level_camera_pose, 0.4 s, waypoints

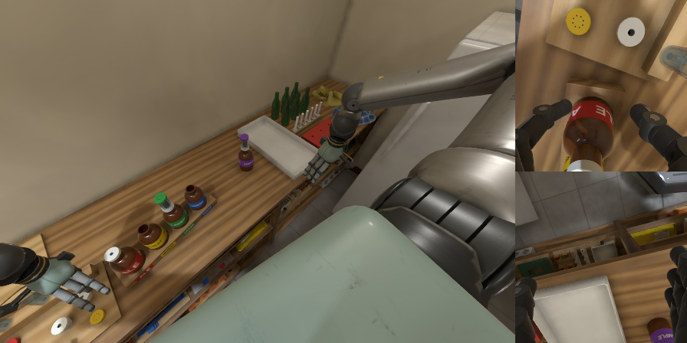R 269 562 448, 1 100 0, -85 1 -52, 126, tips 0 -75 145, 23 74 147, 0 74 147, -23 74 147. L -538 635 73, 0 100 0, -85 1 52, 57, tips 0 38 145, 23 -100 131, 0 -37 147, -23 -101 131. Base. Camera 1660, 0 79 61, 100 0 0
R567641362501600500415501448126t500500500i500500500m500500500r500500500 L366659268500600500415501552057t500500500i500500500m500500500r500500500 B500500500

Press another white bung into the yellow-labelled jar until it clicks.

L351671251500600499401500512058t500501500i500497498r500498498
